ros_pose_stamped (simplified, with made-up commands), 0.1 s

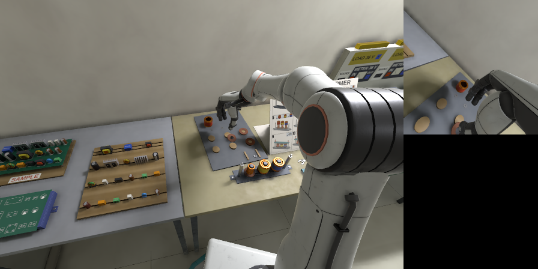R 667 198 121, -2 -1 -100, 79 61 -2, 52, tips 21 30 177, 34 103 178, 9 104 178, -14 57 93, -31 56 84. Base. Camera 20 174 711, 67 15 -73, 22 -98 0
pose: {position: {x: 0.6671, y: 0.1975, z: 0.1214}, orientation: {x: -0.440, y: -0.898, z: 0.007, w: 0.006}}
gripper: {position: 0.0521}
thumb: {thumb_x: 0.0210, thumb_y: 0.0299, thumb_z: 0.1765}
index: {index_x: 0.0336, index_y: 0.1032, index_z: 0.1777}
middle: {middle_x: 0.0093, middle_y: 0.1035, middle_z: 0.1782}
ring: {ring_x: -0.0139, ring_y: 0.0574, ring_z: 0.0935}
little: {little_x: -0.0306, little_y: 0.0557, little_z: 0.0841}
base: {forward: 0.0000, left: 0.0000, turn_left: 0.000}

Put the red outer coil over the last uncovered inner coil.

pose: {position: {x: 0.7012, y: 0.2407, z: 0.1136}, orientation: {x: -0.436, y: -0.900, z: 0.001, w: 0.000}}
gripper: {position: 0.0522}
thumb: {thumb_x: 0.0213, thumb_y: 0.0305, thumb_z: 0.1766}
middle: {middle_x: 0.0093, middle_y: 0.1036, middle_z: 0.1781}
ring: {ring_x: -0.0139, ring_y: 0.0574, ring_z: 0.0932}
little: {little_x: -0.0298, little_y: 0.0558, little_z: 0.0839}
